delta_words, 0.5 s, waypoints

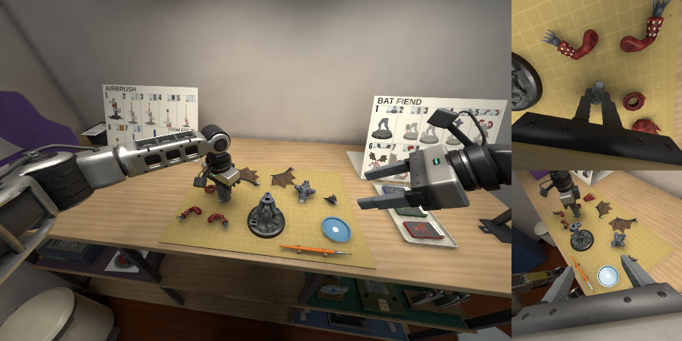R 233 253 244, -59 71 39, 55 0 84, 85. L -103 424 375, -1 100 0, -80 0 61, 19. Base. Head 0 40. Camera 452, 0 65 76, 100 0 0

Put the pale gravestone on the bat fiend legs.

R right 0 L left 2 up 43 near 22 tipaway 16 ccw 4 tipright 3 close 18
